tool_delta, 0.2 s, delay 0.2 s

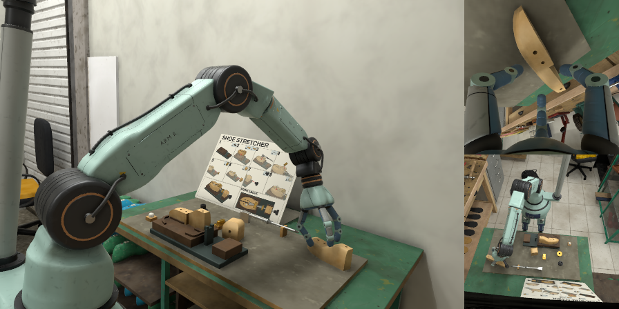R 280 396 853, 24 91 -35, 83 -38 -42, 67, tips 0 -42 146, 36 21 147, -36 21 146. Base. Camera 465, 1 20 98, 100 -5 0

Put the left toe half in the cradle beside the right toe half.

R499499524500500500499t500500500i500500500m500500500
